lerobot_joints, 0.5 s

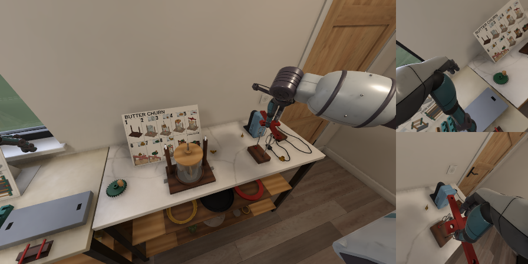R joints 84 82 -71 119 51 -96 94, 573 -542 277, 1 -1 -100, 50 -87 1, 52, tips 21 22 153, 33 94 154, 10 95 154. L joints 73 90 -56 121 82 -58 18, 558 446 315, 0 0 -100, -97 26 0, 119, tips 21 28 143, 30 -144 145, 6 -144 146. Torso joints 547. Base. Head -18 40. Camera 138 -26 677, 73 -24 -64, -31 -95 0
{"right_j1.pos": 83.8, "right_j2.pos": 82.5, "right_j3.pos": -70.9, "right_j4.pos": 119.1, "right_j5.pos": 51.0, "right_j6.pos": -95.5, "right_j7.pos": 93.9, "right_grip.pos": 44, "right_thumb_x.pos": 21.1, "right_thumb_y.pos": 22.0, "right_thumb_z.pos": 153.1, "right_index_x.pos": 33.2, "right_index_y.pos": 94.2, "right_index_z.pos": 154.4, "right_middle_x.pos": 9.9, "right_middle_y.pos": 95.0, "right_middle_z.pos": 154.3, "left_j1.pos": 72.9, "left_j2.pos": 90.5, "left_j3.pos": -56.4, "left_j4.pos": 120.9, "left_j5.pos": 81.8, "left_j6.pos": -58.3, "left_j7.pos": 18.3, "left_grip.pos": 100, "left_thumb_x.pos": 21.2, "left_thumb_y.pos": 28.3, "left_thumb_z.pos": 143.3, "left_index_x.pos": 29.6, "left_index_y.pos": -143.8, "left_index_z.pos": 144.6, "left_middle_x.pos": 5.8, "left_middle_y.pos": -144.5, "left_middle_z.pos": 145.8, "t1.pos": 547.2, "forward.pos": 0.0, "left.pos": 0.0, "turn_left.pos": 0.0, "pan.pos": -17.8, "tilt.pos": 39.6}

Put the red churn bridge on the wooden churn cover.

{"right_j1.pos": 86.1, "right_j2.pos": 80.7, "right_j3.pos": -72.5, "right_j4.pos": 124.9, "right_j5.pos": 52.5, "right_j6.pos": -87.2, "right_j7.pos": 80.9, "right_grip.pos": 31, "right_thumb_x.pos": 22.8, "right_thumb_y.pos": 45.9, "right_thumb_z.pos": 148.1, "right_index_x.pos": 33.8, "right_index_y.pos": 83.0, "right_index_z.pos": 153.1, "right_middle_x.pos": 8.7, "right_middle_y.pos": 81.5, "right_middle_z.pos": 151.0, "left_j1.pos": 72.7, "left_j2.pos": 90.4, "left_j3.pos": -56.7, "left_j4.pos": 120.8, "left_j5.pos": 81.7, "left_j6.pos": -58.2, "left_j7.pos": 18.3, "left_grip.pos": 100, "left_thumb_x.pos": 21.3, "left_thumb_y.pos": 28.0, "left_thumb_z.pos": 143.5, "left_index_x.pos": 29.5, "left_index_y.pos": -144.3, "left_index_z.pos": 144.1, "left_middle_x.pos": 5.9, "left_middle_y.pos": -144.0, "left_middle_z.pos": 146.3, "t1.pos": 548.3, "forward.pos": 0.0, "left.pos": -0.2, "turn_left.pos": 0.0, "pan.pos": -17.7, "tilt.pos": 39.6}
